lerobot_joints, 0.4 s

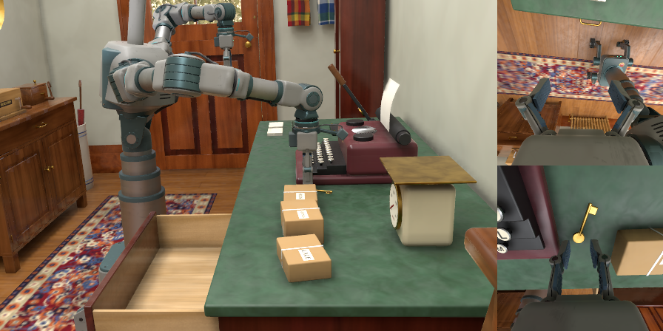R joints 116 57 -120 86 -80 74 -152, 561 -408 798, 0 0 -100, -7 -100 0, 35. L joints 20 119 14 130 -53 88 -139, 322 339 1021, 0 0 -100, 0 -100 0, 96. Torso joints 228. Base. Camera 445 -1737 1229, -3 96 -28, 100 2 -5
{"right_j1.pos": 116.0, "right_j2.pos": 57.5, "right_j3.pos": -120.4, "right_j4.pos": 85.5, "right_j5.pos": -79.6, "right_j6.pos": 74.3, "right_j7.pos": -152.0, "right_grip.pos": 36, "left_j1.pos": 19.7, "left_j2.pos": 119.4, "left_j3.pos": 13.8, "left_j4.pos": 130.4, "left_j5.pos": -52.6, "left_j6.pos": 88.4, "left_j7.pos": -139.4, "left_grip.pos": 100, "t1.pos": 227.7, "forward.pos": 0.0, "left.pos": 0.0, "turn_left.pos": 0.0}

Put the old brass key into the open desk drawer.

{"right_j1.pos": 115.1, "right_j2.pos": 56.9, "right_j3.pos": -120.5, "right_j4.pos": 85.0, "right_j5.pos": -79.9, "right_j6.pos": 73.8, "right_j7.pos": -151.8, "right_grip.pos": 36, "left_j1.pos": 19.7, "left_j2.pos": 119.4, "left_j3.pos": 13.8, "left_j4.pos": 130.4, "left_j5.pos": -52.6, "left_j6.pos": 88.4, "left_j7.pos": -139.4, "left_grip.pos": 100, "t1.pos": 227.7, "forward.pos": 0.0, "left.pos": 0.0, "turn_left.pos": 0.0}
